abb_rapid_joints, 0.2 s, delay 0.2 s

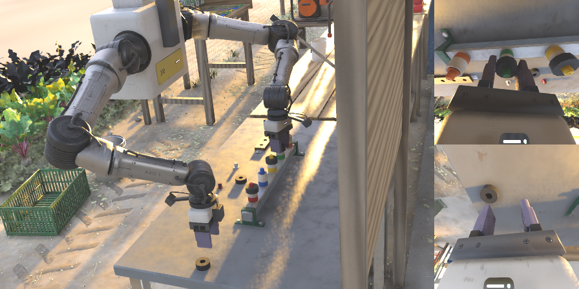R joints 13 77 -43 107 67 -67 26, 359 -479 70, 0 0 -100, -3 100 0, 50. L joints 78 19 -110 102 73 -70 -110, 432 27 99, 0 0 -100, -31 -95 0, 37. Torso joints 422. Camera 855 -1532 837, -35 85 -40, 94 33 -12
T_ROB_R: MoveAbsJ [12.9,76.6,-42.7,107.3,67.0,-66.9,26.5], vmax, fine, tool0;
T_ROB_R: g_MoveTo 50.2;
T_ROB_L: MoveAbsJ [77.8,18.9,-109.9,101.9,73.1,-69.9,-109.8], vmax, fine, tool0;
T_ROB_L: g_MoveTo 37.5;
Set_torso [422.5];

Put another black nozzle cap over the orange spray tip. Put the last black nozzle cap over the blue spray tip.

T_ROB_R: MoveAbsJ [11.1,78.8,-44.0,102.3,70.3,-61.4,5.8], vmax, fine, tool0;
T_ROB_L: MoveAbsJ [77.9,19.0,-109.8,101.9,73.1,-69.9,-109.9], vmax, fine, tool0;
T_ROB_L: g_MoveTo 25.6;
